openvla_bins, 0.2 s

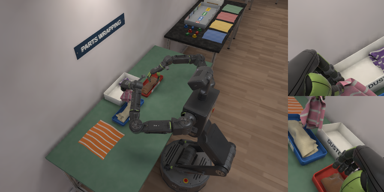R 85 -135 1817, -9 84 54, -100 -5 -8, 49, tips 15 15 124, 21 79 125, 4 79 125, -13 79 122, -28 81 109. L -135 -66 1668, -7 41 91, 80 57 -20, 0, tips 14 -37 125, 22 -51 126, 4 -52 127, -12 -47 121, -28 -49 109. Base. Camera 1407, -1 -69 -73

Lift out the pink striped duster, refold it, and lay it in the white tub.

126 125 120 114 135 146 131 128 128 128 128 128 128 128 128 128 128 128 128 128 128 128 151 126 131 134 134 121 0 128 128 128 128 128 128 128 128 128 128 128 128 128 128 128 128 128 128
